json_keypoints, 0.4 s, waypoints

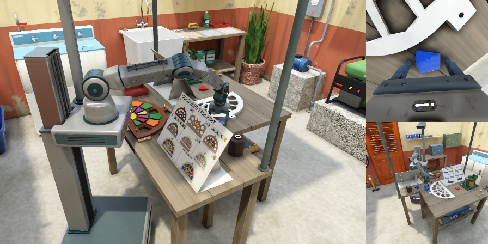R 656 274 18, 1 -1 -100, 95 -30 1, 89. Base. Camera 421 -1107 870, 2 85 -53, 100 0 3
{"arm": {"points": [655.5, 274.4, 138.3, 604.4, 290.2, 17.8, 708.4, 257.1, 18.8]}, "base": [0.0, 0.0, 0.000]}

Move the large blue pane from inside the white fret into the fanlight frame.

{"arm": {"points": [655.9, 273.8, 136.0, 621.2, 284.6, 15.7, 692.7, 261.7, 16.4]}, "base": [0.2, 0.0, 0.000]}
